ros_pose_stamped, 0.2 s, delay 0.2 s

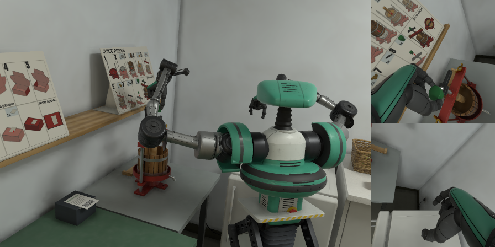R 477 -121 368, 0 -1 -100, 92 39 0, 41, tips 15 8 124, 15 85 125, 7 44 74, -10 40 66, -22 39 60. L 432 417 423, 1 -1 -100, -96 -26 -1, 19, tips 15 -22 124, 15 -66 125, 7 -45 64, -10 -42 56, -22 -41 51. Base. Camera -1013 700 775, 92 -27 -28, -26 -96 7
right_pose: {position: {x: 0.4768, y: -0.1214, z: 0.3679}, orientation: {x: 0.554, y: 0.833, z: -0.003, w: 0.001}}
right_gripper: {position: 0.0411}
right_thumb: {thumb_x: 0.0148, thumb_y: 0.0082, thumb_z: 0.1243}
right_index: {index_x: 0.0152, index_y: 0.0850, index_z: 0.1253}
right_middle: {middle_x: 0.0067, middle_y: 0.0437, middle_z: 0.0737}
right_ring: {ring_x: -0.0098, ring_y: 0.0403, ring_z: 0.0661}
right_little: {little_x: -0.0216, little_y: 0.0391, little_z: 0.0598}
left_pose: {position: {x: 0.4318, y: 0.4167, z: 0.4227}, orientation: {x: 0.795, y: -0.606, z: 0.008, w: 0.002}}
left_gripper: {position: 0.0186}
left_thumb: {thumb_x: 0.0150, thumb_y: -0.0219, thumb_z: 0.1243}
left_index: {index_x: 0.0147, index_y: -0.0664, index_z: 0.1255}
left_middle: {middle_x: 0.0068, middle_y: -0.0447, middle_z: 0.0636}
left_ring: {ring_x: -0.0103, ring_y: -0.0418, ring_z: 0.0562}
left_little: {little_x: -0.0217, little_y: -0.0412, little_z: 0.0512}
base: {forward: 0.0000, left: 0.0000, turn_left: 0.000}

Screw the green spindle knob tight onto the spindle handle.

right_pose: {position: {x: 0.4764, y: -0.1212, z: 0.3682}, orientation: {x: 0.554, y: 0.833, z: -0.003, w: 0.000}}
right_gripper: {position: 0.0406}
right_thumb: {thumb_x: 0.0148, thumb_y: 0.0083, thumb_z: 0.1243}
right_index: {index_x: 0.0152, index_y: 0.0842, index_z: 0.1251}
right_middle: {middle_x: 0.0067, middle_y: 0.0437, middle_z: 0.0738}
right_ring: {ring_x: -0.0099, ring_y: 0.0406, ring_z: 0.0654}
right_little: {little_x: -0.0214, little_y: 0.0391, little_z: 0.0599}
left_pose: {position: {x: 0.4598, y: 0.4256, z: 0.4061}, orientation: {x: 0.831, y: -0.556, z: 0.004, w: -0.001}}
left_gripper: {position: 0.0037}
left_thumb: {thumb_x: 0.0160, thumb_y: -0.0372, thumb_z: 0.1213}
left_index: {index_x: 0.0168, index_y: -0.0513, index_z: 0.1213}
left_middle: {middle_x: 0.0068, middle_y: -0.0447, middle_z: 0.0635}
left_ring: {ring_x: -0.0105, ring_y: -0.0420, ring_z: 0.0558}
left_little: {little_x: -0.0212, little_y: -0.0412, little_z: 0.0512}
base: {forward: -0.0001, left: 0.0001, turn_left: 0.000}
